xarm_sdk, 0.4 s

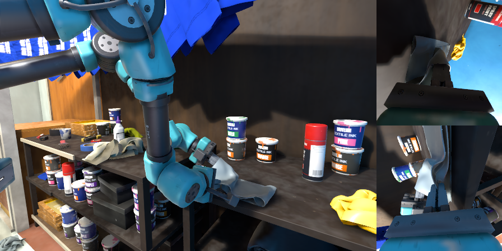R 734 -9 728, 78 52 -34, -28 -20 -94, 2. L 800 60 759, 61 -59 -52, 38 -35 85, 0. Camera 437 -517 999, 38 91 -14, 92 -39 -2
right.set_servo_cartesian([734.0, -9.5, 728.3, -110.1, -0.4, -56.4])
right.set_gripper_position(22)
left.set_servo_cartesian([799.8, 59.6, 759.2, 121.4, 0.6, 46.2])
left.set_gripper_position(0)

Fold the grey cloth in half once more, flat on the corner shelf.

right.set_servo_cartesian([734.5, -9.6, 729.4, -110.0, -0.4, -56.4])
right.set_gripper_position(131)
left.set_servo_cartesian([799.7, 59.5, 759.2, 121.4, 0.6, 46.2])
